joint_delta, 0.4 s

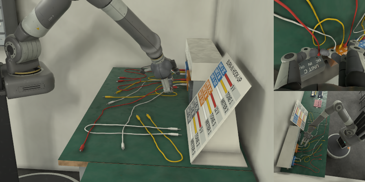R joints 60 43 43 106 -22 20 -72, 681 -195 48, 51 15 -85, 50 75 43, 3, tips 0 -15 158, 30 103 173, 0 11 161, -30 94 176. Torso joints 677. Base. Camera -120 -1391 560, 43 83 -35, 89 -46 0

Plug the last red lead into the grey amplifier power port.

R481541482454488503492497t500517487i500505497m500475483r500500500 B500500500
